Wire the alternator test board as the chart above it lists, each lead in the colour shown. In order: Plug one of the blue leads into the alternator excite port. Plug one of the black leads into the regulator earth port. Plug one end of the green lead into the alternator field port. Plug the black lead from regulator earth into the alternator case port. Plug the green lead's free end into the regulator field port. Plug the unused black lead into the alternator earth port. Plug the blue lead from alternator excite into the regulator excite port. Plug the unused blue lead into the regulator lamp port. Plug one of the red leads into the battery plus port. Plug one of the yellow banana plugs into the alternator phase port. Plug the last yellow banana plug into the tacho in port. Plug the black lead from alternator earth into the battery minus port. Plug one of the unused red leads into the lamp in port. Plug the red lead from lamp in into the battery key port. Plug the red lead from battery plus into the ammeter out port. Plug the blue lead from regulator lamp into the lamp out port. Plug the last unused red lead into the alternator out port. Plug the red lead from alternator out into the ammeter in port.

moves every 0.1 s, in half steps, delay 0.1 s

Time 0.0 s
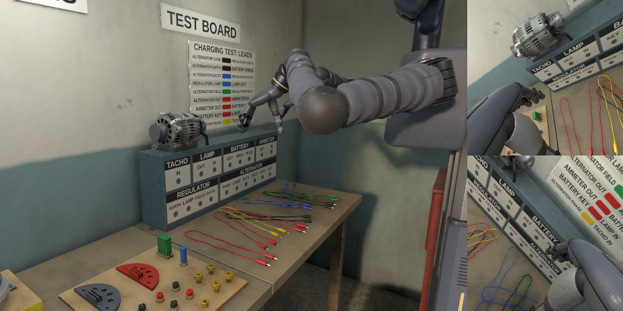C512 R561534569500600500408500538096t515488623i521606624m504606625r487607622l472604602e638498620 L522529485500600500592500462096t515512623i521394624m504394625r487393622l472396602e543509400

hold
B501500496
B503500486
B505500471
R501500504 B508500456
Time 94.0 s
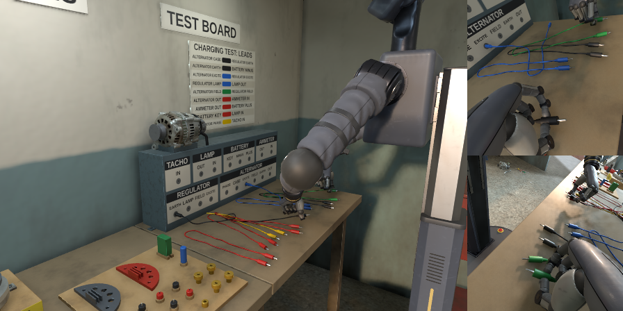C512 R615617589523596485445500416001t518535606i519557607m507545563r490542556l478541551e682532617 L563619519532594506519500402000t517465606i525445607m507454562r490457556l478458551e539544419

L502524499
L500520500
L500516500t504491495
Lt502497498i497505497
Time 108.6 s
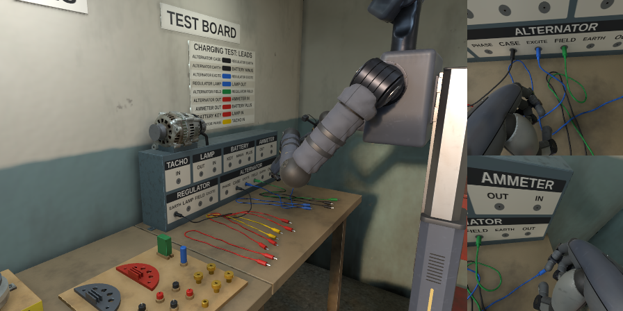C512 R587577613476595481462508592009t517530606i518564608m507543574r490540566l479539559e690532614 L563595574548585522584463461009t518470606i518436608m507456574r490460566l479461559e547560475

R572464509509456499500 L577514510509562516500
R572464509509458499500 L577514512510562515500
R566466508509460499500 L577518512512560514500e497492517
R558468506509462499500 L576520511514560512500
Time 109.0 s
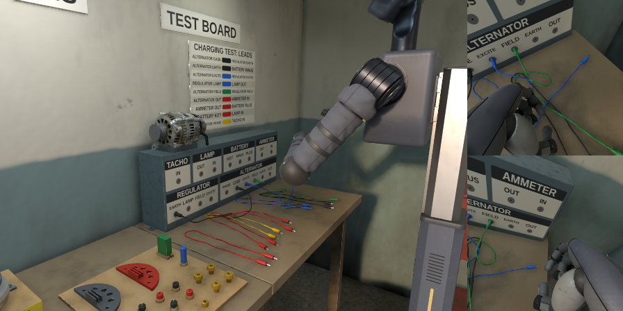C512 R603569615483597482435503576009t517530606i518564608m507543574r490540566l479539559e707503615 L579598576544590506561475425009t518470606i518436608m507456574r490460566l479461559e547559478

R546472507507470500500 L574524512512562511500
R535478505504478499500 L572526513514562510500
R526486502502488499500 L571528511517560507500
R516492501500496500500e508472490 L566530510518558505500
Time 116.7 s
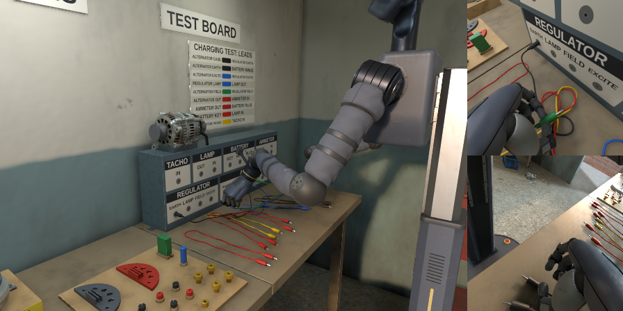C512 R597614558526596491468500405010t517529606i518565608m507543574r490540566l479539559e665556602 L494608528492589544576476561000t519465605i519443607m507455563r490456556l478458551e549564449

L431520499502462499500t501485492i504515490
L449518507503472500500t501482489i504517487
L462516509501482502500t502480487i505520485
L474512508500490500500t502480488i505519486
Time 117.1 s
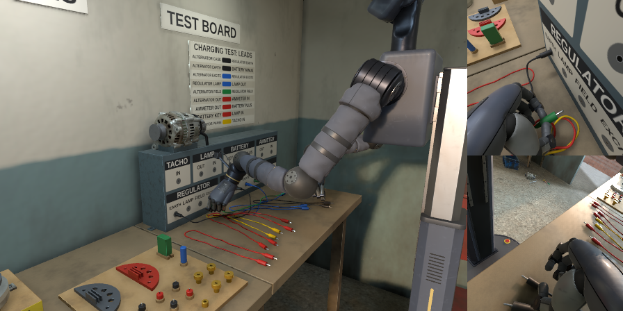C512 R597614558526596491468500405010t517529606i518565608m507543574r490540566l479539559e665556602 L480612528482589543558474577000t519464605i519443607m507455563r490456556l478458551e547563460

L486506508t501484491i504516489m500500499r500500499l500500499
L495504503t500489495i502512493
L498500501
hold
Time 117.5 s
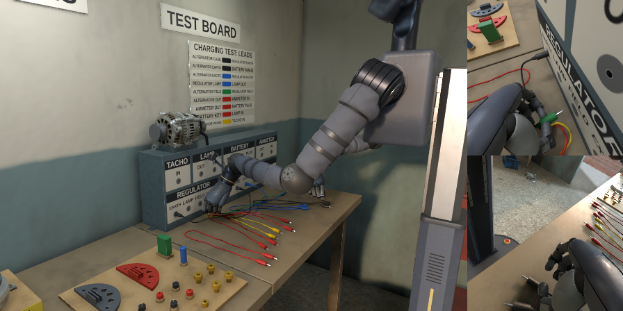C512 R597614558526596491468500405010t517529606i518565608m507543574r490540566l479539559e665556602 L477614529481589542556474579000t518465606i522444608m507455562r490457555l478458550e546562462

hold
hold
Lt504488493m500500501l500501501
hold
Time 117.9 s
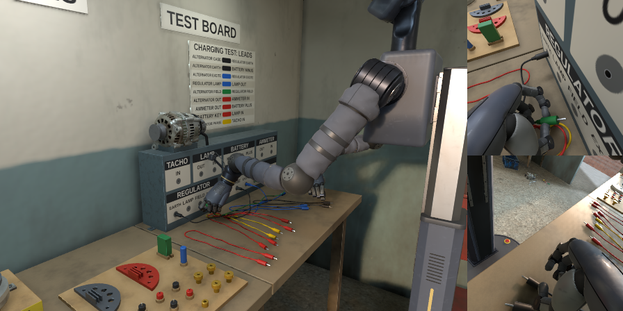C512 R597614558526596491468500405010t517529606i518565608m507543574r490540566l479539559e665556602 L477614529481589542556474579000t516465606i525445607m507455562r490457555l478458550e546562462

Rt500498500i500501500 L499500498500498500500
R500498500500504500500 L499502498499494498500
R500496500500510500500 L500502500499488498500
R500496500500518500500 L498502501498484497500t504488493i496512492r500500501
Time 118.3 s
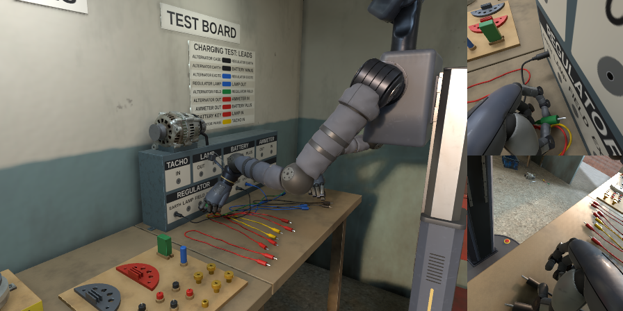C512 R597614558526596491466500406012t517528606i518566608m507543574r490540566l479539559e666555602 L477614529481589541553474581000t517465606i525445607m507455563r490457555l478458551e546562464

R501494502500522500500 L497502502498482497500
R500492503500524500500 L495502503498482497500
R500494503500526500500 L495504503496484498500
R501494504500526500500 L495502503496488498500t503488494i499512493
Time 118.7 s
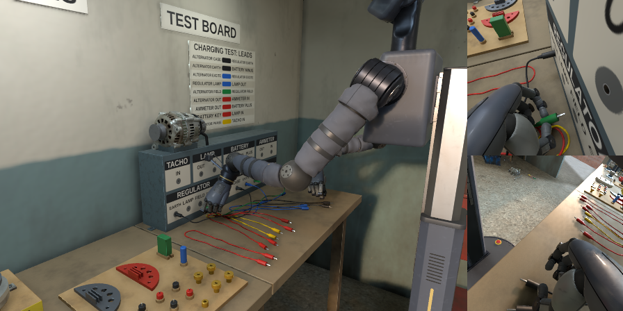C512 R597612558524596487451500413013t517527606i518566608m507543574r490540566l479539559e671555602 L476614529478590537542474587001t519465606i521444608m507455563r490457556l478459551e546561470

R501496504500526500500 L496500505499492498500
R499498506500526500500 L498500501499496498500
R499502506500524500500 Li497512491
R500506507500524500500
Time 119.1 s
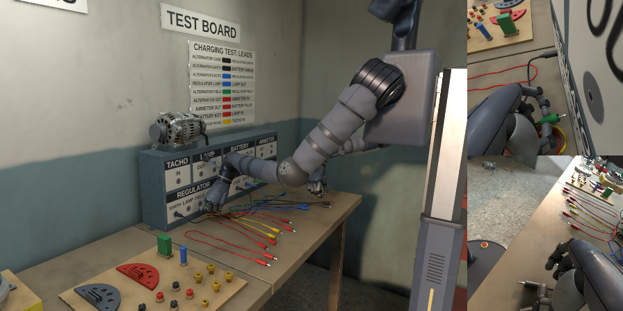C512 R597612559521596482435500424013t517527606i518566608m507543574r490540566l479539559e677554602 L475615530477591535537475590001t519465606i525444608m507455563r490457556l478459551e545560473

R499506506500526500500
R499506506500526500500 Lt503488494i501511493
R501506504500524500500
R501504504500520500500
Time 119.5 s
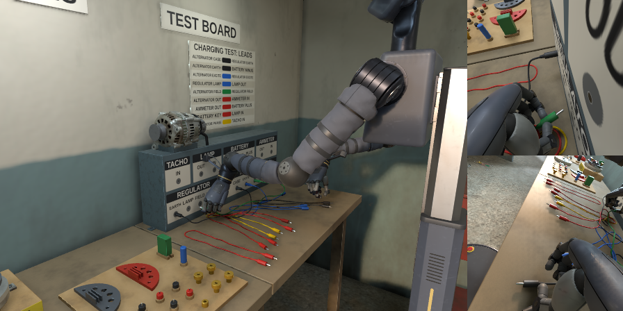C512 R596613561518596479422500437013t517527606i518566608m507543574r490540566l479539559e682554601 L475615530477591535537475590001t521465606i519444607m507455563r490457556l478459551e545560473

R501502504500516500500 L500500500
R500502503500510500500
hold
hold
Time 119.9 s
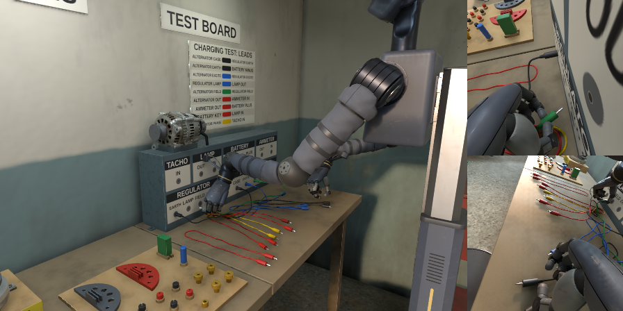C512 R596614561515596477416500445013t517527606i518566608m507543574r490540566l479539559e684553600 L475615530477591535537475590001t521465606i519444607m507455563r490457556l478459551e545560473

hold
R503510498 L502498503
R505522497500498500500 L505496504t500488494i502510494
R507532493 L507494507
R506534491501498502500 L510494508
